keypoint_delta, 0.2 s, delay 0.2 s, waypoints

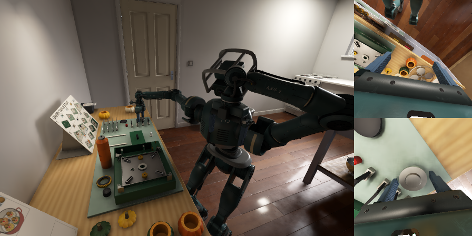R -298 582 1239, 0 100 0, 18 0 98, 82. L 181 291 498, 0 100 0, 67 0 -74, 110. Base. Camera 618, 1 42 91, 100 -2 0

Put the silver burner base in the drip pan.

R500499500507501539493501460 L500500500 B500500500
